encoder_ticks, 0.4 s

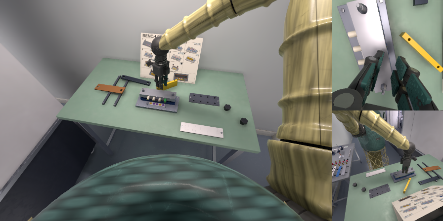R joints 122 15 42 100 -59 -51 13, 734 -10 133, 0 1 -100, 74 -67 0, 26. Torso joints 716. Base. Head -3 54. Camera 124 -4 695, 59 -3 -81, -5 -100 0
3434,2219,2524,3189,1380,1467,2194,26,716,0,0,2048,2012,2661

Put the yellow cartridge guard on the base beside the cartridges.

3369,2251,2581,3120,1333,1403,1800,32,716,0,0,2048,2012,2661
